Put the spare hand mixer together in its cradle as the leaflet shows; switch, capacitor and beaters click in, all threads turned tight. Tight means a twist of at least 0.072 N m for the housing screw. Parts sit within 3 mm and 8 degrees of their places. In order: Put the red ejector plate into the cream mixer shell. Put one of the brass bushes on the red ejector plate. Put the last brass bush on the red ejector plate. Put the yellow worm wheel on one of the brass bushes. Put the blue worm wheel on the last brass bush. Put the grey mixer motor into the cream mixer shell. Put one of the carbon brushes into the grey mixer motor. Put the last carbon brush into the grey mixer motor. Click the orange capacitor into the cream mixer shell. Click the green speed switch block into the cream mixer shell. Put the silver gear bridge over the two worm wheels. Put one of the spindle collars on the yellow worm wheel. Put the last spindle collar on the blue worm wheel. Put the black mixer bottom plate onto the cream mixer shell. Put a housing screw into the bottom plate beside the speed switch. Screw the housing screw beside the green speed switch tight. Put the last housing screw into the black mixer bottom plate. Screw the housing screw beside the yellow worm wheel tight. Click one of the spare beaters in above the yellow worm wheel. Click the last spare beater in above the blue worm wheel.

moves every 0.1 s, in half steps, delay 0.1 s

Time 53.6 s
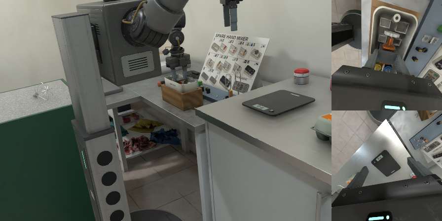C521 R555551549500600500498500600110e547469486 L506621637500600500588500547046e496515685

hold
hold
hold
hold
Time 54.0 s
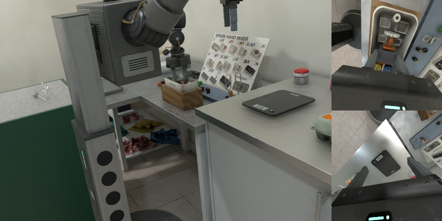C521 R555551549500600500498500600110e547469486 L506622637500600500588500547046e496515685

hold
hold
L499500498
L497504499
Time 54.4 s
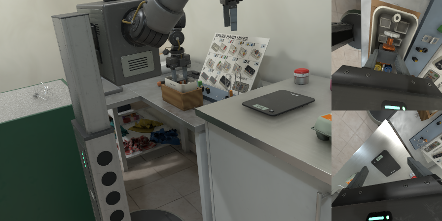C521 R555551549500600500498500600110e547469486 L506622637500600500588500547046e496515685

L498508501
L500510500
L500506500
L500498500
